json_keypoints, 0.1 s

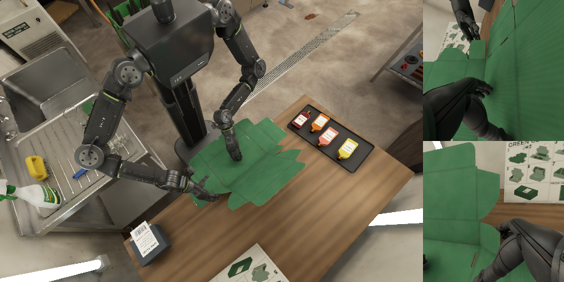R 465 -218 64, 1 71 -71, 97 -17 -16, 81, tips 13 -10 103, 17 89 104, 3 90 105, -11 90 102, -23 88 85. L 399 -7 11, 35 30 -89, -69 72 -3, 81, tips 12 10 102, 18 -91 103, 3 -90 105, -11 -90 102, -24 -88 86. Base. Camera 664 -282 945, -38 21 -90, 65 75 -10
{"right": {"points": [464.0, -302.6, 148.7, 415.9, -209.2, 72.0, 513.8, -226.3, 55.8], "thumb": [12.6, -10.5, 103.0], "index": [17.3, 88.8, 104.0], "middle": [3.4, 89.8, 105.4], "ring": [-10.6, 90.5, 102.3], "little": [-23.3, 88.5, 85.4]}, "left": {"points": [357.8, -42.8, 118.0, 364.4, 29.2, 9.8, 434.3, -43.2, 12.7], "thumb": [11.8, 9.6, 102.0], "index": [17.7, -91.4, 103.0], "middle": [3.3, -89.6, 104.9], "ring": [-10.5, -90.1, 102.1], "little": [-23.7, -87.9, 85.7]}, "base": [0.0, 0.0, 0.000]}

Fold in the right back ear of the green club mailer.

{"right": {"points": [432.2, -271.2, 164.1, 391.3, -176.6, 84.7, 489.3, -196.8, 73.9], "thumb": [12.6, -11.0, 102.8], "index": [18.3, 88.6, 104.1], "middle": [3.4, 90.0, 105.4], "ring": [-10.5, 90.4, 102.4], "little": [-23.9, 88.8, 85.1]}, "left": {"points": [361.2, -40.7, 110.2, 367.8, 30.9, 3.5, 433.1, -35.0, 3.6], "thumb": [15.7, 7.3, 102.5], "index": [19.0, -75.4, 107.0]}}
